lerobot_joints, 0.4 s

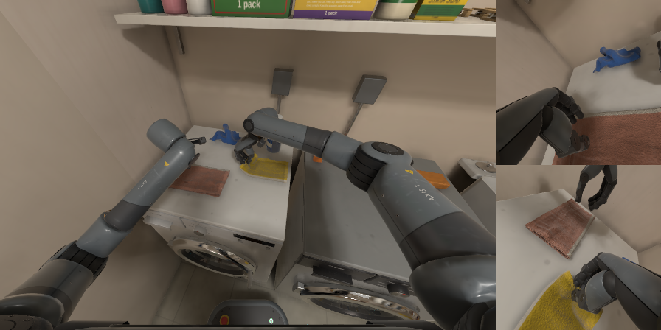R joints 74 30 -71 68 92 -62 -27, 650 3 886, -5 -19 -98, 24 95 -20, 1, tips 17 42 121, 25 59 125, 6 59 125, -13 53 121. L joints 25 37 -24 114 16 -96 56, 592 236 945, -1 0 -100, -94 -34 1, 32, tips 16 -23 123, 26 -71 125, 6 -71 124, -15 -71 121. Torso joints 644. Base. Head 0 46. Camera 131 0 1400, 70 0 -72, 0 -100 0
{"right_j1.pos": 74.5, "right_j2.pos": 29.5, "right_j3.pos": -71.1, "right_j4.pos": 67.6, "right_j5.pos": 92.2, "right_j6.pos": -61.6, "right_j7.pos": -27.5, "right_grip.pos": 1, "right_thumb_x.pos": 17.2, "right_thumb_y.pos": 41.7, "right_thumb_z.pos": 121.4, "right_index_x.pos": 24.6, "right_index_y.pos": 58.8, "right_index_z.pos": 124.6, "right_middle_x.pos": 5.6, "right_middle_y.pos": 59.0, "right_middle_z.pos": 124.6, "right_ring_x.pos": -13.1, "right_ring_y.pos": 53.3, "right_ring_z.pos": 121.3, "left_j1.pos": 25.1, "left_j2.pos": 37.1, "left_j3.pos": -23.9, "left_j4.pos": 113.8, "left_j5.pos": 16.4, "left_j6.pos": -95.9, "left_j7.pos": 55.6, "left_grip.pos": 33, "left_thumb_x.pos": 16.4, "left_thumb_y.pos": -22.6, "left_thumb_z.pos": 123.4, "left_index_x.pos": 25.7, "left_index_y.pos": -70.5, "left_index_z.pos": 124.6, "left_middle_x.pos": 5.6, "left_middle_y.pos": -70.9, "left_middle_z.pos": 124.3, "left_ring_x.pos": -14.7, "left_ring_y.pos": -70.9, "left_ring_z.pos": 121.0, "t1.pos": 644.2, "forward.pos": 0.0, "left.pos": 0.0, "turn_left.pos": 0.0, "pan.pos": 0.0, "tilt.pos": 45.9}

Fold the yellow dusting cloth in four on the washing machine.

{"right_j1.pos": 71.5, "right_j2.pos": 39.5, "right_j3.pos": -67.5, "right_j4.pos": 78.3, "right_j5.pos": 96.1, "right_j6.pos": -57.7, "right_j7.pos": -29.0, "right_grip.pos": 0, "right_thumb_x.pos": 21.2, "right_thumb_y.pos": 66.5, "right_thumb_z.pos": 109.3, "right_index_x.pos": 22.5, "right_index_y.pos": 40.7, "right_index_z.pos": 116.6, "right_middle_x.pos": 5.6, "right_middle_y.pos": 48.0, "right_middle_z.pos": 119.6, "right_ring_x.pos": -13.2, "right_ring_y.pos": 52.6, "right_ring_z.pos": 120.4, "left_j1.pos": 25.1, "left_j2.pos": 37.1, "left_j3.pos": -23.9, "left_j4.pos": 113.8, "left_j5.pos": 16.4, "left_j6.pos": -95.9, "left_j7.pos": 55.6, "left_grip.pos": 33, "left_thumb_x.pos": 16.5, "left_thumb_y.pos": -22.9, "left_thumb_z.pos": 123.1, "left_index_x.pos": 25.3, "left_index_y.pos": -70.7, "left_index_z.pos": 124.0, "left_middle_x.pos": 5.6, "left_middle_y.pos": -71.0, "left_middle_z.pos": 124.3, "left_ring_x.pos": -14.3, "left_ring_y.pos": -71.0, "left_ring_z.pos": 121.0, "t1.pos": 643.8, "forward.pos": 0.0, "left.pos": 0.0, "turn_left.pos": 0.0, "pan.pos": 0.0, "tilt.pos": 45.9}
